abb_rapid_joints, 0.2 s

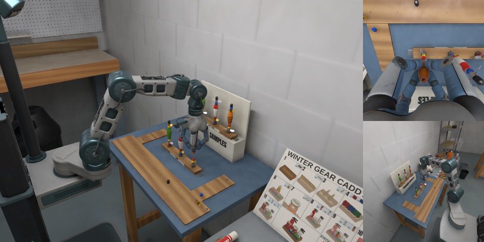R joints 63 -45 20 86 0 74 -64, 523 -276 129, 0 0 -100, 70 72 0, 17, tips 0 -17 158, 18 0 157, 0 19 157, -18 0 157. Torso joints 550. Base. Camera -91 -1057 784, 50 72 -47, 82 -57 1
MoveAbsJ [63.5,-45.3,20.3,85.7,0.2,74.1,-64.0], vmax, fine, tool0;
g_MoveTo 16.7;
Set_thumb [0.0,-16.8,157.6];
Set_index [17.9,0.0,157.4];
Set_middle [0.0,19.0,156.8];
Set_ring [-17.7,0.0,157.2];
Set_torso [549.9];
Set_base [0.0,0.0,0.0];

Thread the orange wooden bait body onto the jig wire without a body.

MoveAbsJ [64.1,-46.1,21.4,88.7,0.1,69.8,-63.8], vmax, fine, tool0;
g_MoveTo 1.7;
Set_thumb [0.0,-8.9,153.9];
Set_index [4.8,1.0,150.6];
Set_middle [0.0,6.7,151.3];
Set_ring [-4.9,1.0,150.6];
